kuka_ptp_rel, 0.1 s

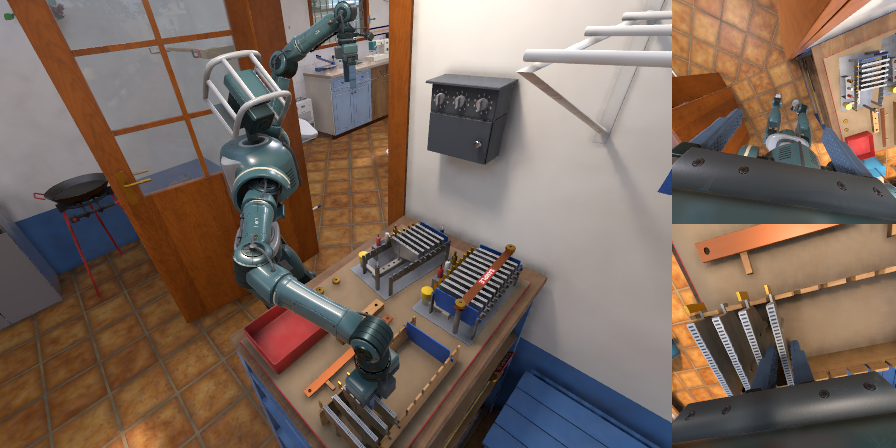R joints 71 94 -81 54 -83 83 14, 260 -747 983, 0 0 -100, 82 58 0, 19. L joints 160 9 -135 54 -23 116 -148, 396 131 1448, 0 0 -100, 0 -100 0, 110. Torso joints 449. Base. Camera 193 -1086 1683, 7 82 -57, 99 -14 -9

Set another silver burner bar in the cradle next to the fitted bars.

R: GRIP(0.0)
